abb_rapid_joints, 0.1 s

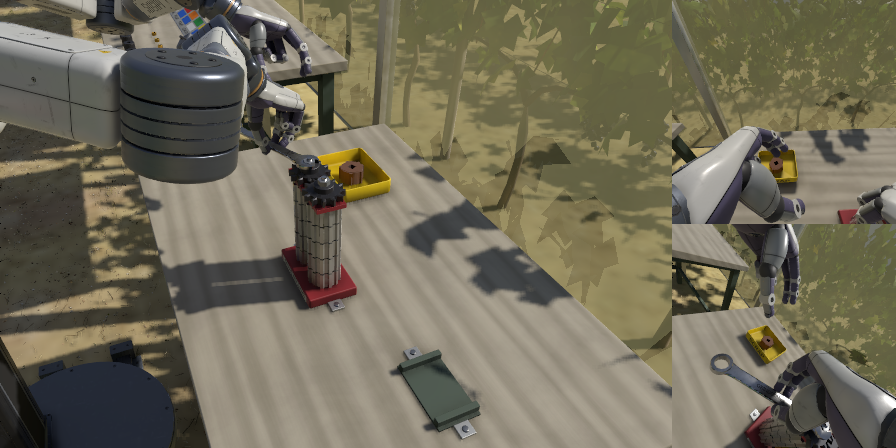R joints 85 45 -100 120 46 -58 66, 505 -87 228, 0 4 -100, 92 40 2, 14, tips 14 29 125, 24 58 124, 5 58 124, -10 43 56, -22 42 51. L joints 53 35 -57 115 32 -74 93, 575 39 293, 15 -55 -82, -96 -26 0, 69, tips 15 -5 124, 24 -89 126, 6 -89 125, -10 -40 66, -21 -39 59. Torso joints 764. Base. Camera 274 -877 677, 32 73 -61, 92 -40 1
T_ROB_R: MoveAbsJ [85.0,45.1,-100.0,120.3,46.3,-58.2,66.1], vmax, fine, tool0;
T_ROB_R: g_MoveTo 13.5;
T_ROB_R: Set_thumb [14.1,29.2,124.7];
T_ROB_R: Set_index [23.8,57.5,124.2];
T_ROB_R: Set_middle [5.5,57.8,124.4];
T_ROB_R: Set_ring [-9.8,43.3,56.1];
T_ROB_R: Set_little [-21.9,41.9,50.8];
T_ROB_L: MoveAbsJ [53.3,34.6,-56.9,115.2,31.9,-74.4,93.1], vmax, fine, tool0;
T_ROB_L: g_MoveTo 68.5;
T_ROB_L: Set_thumb [14.8,-5.1,124.4];
T_ROB_L: Set_index [24.0,-88.5,125.6];
T_ROB_L: Set_middle [5.8,-88.7,125.0];
T_ROB_L: Set_ring [-9.7,-39.9,65.5];
T_ROB_L: Set_little [-21.4,-38.8,59.3];
Set_torso [763.5];
Set_base [0.0,0.0,0.0];

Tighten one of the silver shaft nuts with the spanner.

T_ROB_R: MoveAbsJ [85.0,44.4,-99.9,119.9,45.6,-59.5,67.9], vmax, fine, tool0;
T_ROB_R: g_MoveTo 0.5;
T_ROB_R: Set_thumb [16.1,45.2,120.2];
T_ROB_R: Set_index [22.6,54.0,123.4];
T_ROB_R: Set_middle [5.4,53.2,122.4];
T_ROB_R: Set_ring [-10.0,42.6,55.9];
T_ROB_R: Set_little [-21.6,42.0,50.8];
T_ROB_L: MoveAbsJ [53.2,34.6,-56.9,115.1,31.9,-74.2,93.1], vmax, fine, tool0;
T_ROB_L: g_MoveTo 68.4;
T_ROB_L: Set_thumb [14.8,-5.4,124.4];
T_ROB_L: Set_index [24.0,-89.0,125.5];
T_ROB_L: Set_middle [5.7,-89.2,125.0];
T_ROB_L: Set_ring [-9.8,-39.9,65.7];
T_ROB_L: Set_little [-20.9,-38.9,58.5];
Set_base [0.0,0.1,0.0];
